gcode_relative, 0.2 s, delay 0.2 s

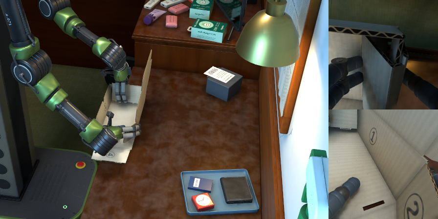R 437 -105 728, 51 79 -34, 85 -39 35, 60, tips 0 -39 146, 12 38 146, -12 38 147. L 376 105 725, 14 -7 -99, 1 100 -7, 41, tips 0 26 144, 12 -33 146, -12 -32 146. Base. Camera 697 -1549 1955, -7 79 -61, 99 12 4

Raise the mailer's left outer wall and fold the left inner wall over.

T1 G91 G1 X1.3 Y0.2 Z4.2 A0.9 B0.5 C0.1 S68.9
T2 G91 G1 X-0.3 Y-1.4 Z1.4 A-0.3 B0.1 C-0.2 S27.6
